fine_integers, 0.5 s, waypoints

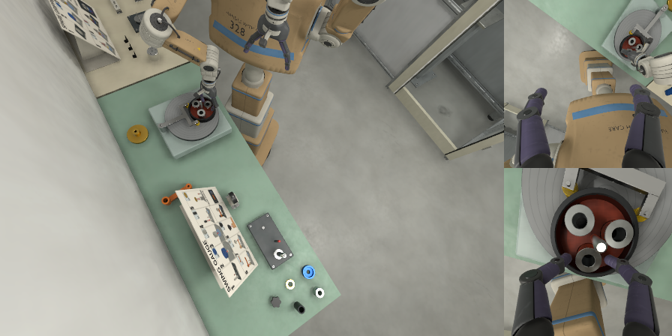R 281 -133 109, 13 -6 -99, -35 -94 1, 51, tips 0 -34 146, 0 34 146. L 262 112 531, 0 0 -100, 0 -100 0, 126, tips 0 75 146, 0 -74 147. Base. Camera 831 237 1144, -31 -3 -95, -39 91 10
28056,-13321,10916,30526,-5487,2211,5104,0,-3385,14582,0,3378,14628,26213,11180,53136,-31411,-7,37,12610,0,7455,14602,0,-7401,14657,0,0,0

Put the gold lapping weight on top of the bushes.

33504,-18876,14608,30531,-4852,2904,5645,0,-3732,14588,0,3622,14628,26213,11245,53136,-31409,-7,20,12610,0,7455,14602,0,-7401,14657,-2,-2,0
